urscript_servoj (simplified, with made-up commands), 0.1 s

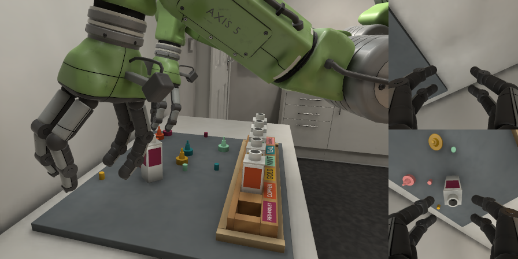R joints -21 34 42 35 146 121 24, 652 53 168, 16 19 -97, -73 68 1, 62, tips 18 -39 146, 18 39 147, -18 39 146, -18 -39 146. L joints 20 12 65 46 127 139 -10, 597 384 206, 23 8 -97, 42 89 18, 55, tips 18 36 147, 18 -36 147, -18 -36 147, -18 35 147. Torso joints 741. Base. Camera 403 652 355, 23 -92 -31, -97 -25 2
right: servoj([-0.3655, 0.5901, 0.7373, 0.6025, 2.5397, 2.1066, 0.4221])
right: rq_move(130)
right: set_thumb([0.018, -0.039, 0.146])
right: set_index([0.018, 0.039, 0.147])
right: set_middle([-0.018, 0.039, 0.146])
right: set_ring([-0.018, -0.039, 0.146])
left: servoj([0.3453, 0.2073, 1.1269, 0.8110, 2.2091, 2.4282, -0.1672])
left: rq_move(143)
left: set_thumb([0.018, 0.036, 0.147])
left: set_index([0.018, -0.036, 0.147])
left: set_middle([-0.018, -0.036, 0.147])
left: set_ring([-0.018, 0.035, 0.147])
set_torso([0.741])
set_base([0.000, 0.000, 0.0000])

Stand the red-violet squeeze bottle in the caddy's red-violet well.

right: servoj([-0.3700, 0.5915, 0.6886, 0.6190, 2.5759, 2.0382, 0.4601])
right: rq_move(129)
left: servoj([0.3458, 0.2078, 1.1271, 0.8099, 2.2092, 2.4292, -0.1682])
left: set_thumb([0.018, 0.035, 0.147])
left: set_ring([-0.018, 0.036, 0.147])
set_base([0.000, 0.000, -0.0001])
